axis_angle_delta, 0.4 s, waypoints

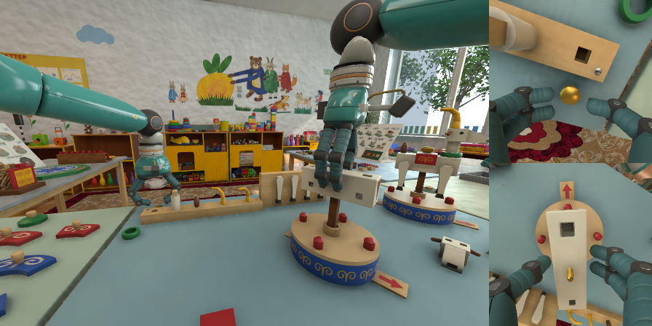R 510 -124 160, 0 1 -100, -76 65 1, 47, tips 0 -33 145, 12 32 146, -12 32 146. L 641 320 23, 0 -1 -100, -57 82 -1, 34, tips 0 26 129, 12 -25 131, -12 -25 131. Base. Head 6 12. Camera 193 10 249, 97 11 -21, 11 -99 0

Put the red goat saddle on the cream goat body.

right position: -0.5 0.5 4.0; rotation: -0.93 -0.18 -0.32 0.5; gripper: 5.5; thumb: 0.0 -0.6 0.0; index: 0.0 0.6 0.0; middle: 0.0 0.6 0.0
left position: 0.0 0.0 0.0; rotation: 0.14 -0.21 -0.97 0.2; gripper: 3.4; thumb: 0.0 0.1 0.0; index: 0.0 0.0 0.0; middle: 0.0 0.0 0.0
base: 0.0 0.0 0.0
